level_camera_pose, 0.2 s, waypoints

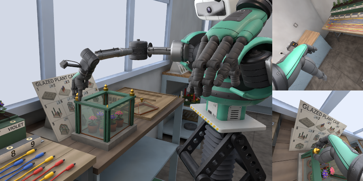R -249 340 1086, -1 100 0, -52 0 86, 16, tips 14 31 124, 25 62 125, 6 62 125, -10 42 56, -22 41 51. L 150 100 437, 0 100 -1, 82 0 58, 96, tips 15 12 123, 21 -106 124, 4 -106 125, -13 -107 122, -28 -104 102. Base. Camera 550, 1 26 96, 100 -5 0
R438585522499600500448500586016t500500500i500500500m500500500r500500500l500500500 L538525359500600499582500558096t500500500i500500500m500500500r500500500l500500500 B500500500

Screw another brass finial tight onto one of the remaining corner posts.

R438585521500600501481499598001t504517494i498490497m500493497r500501499
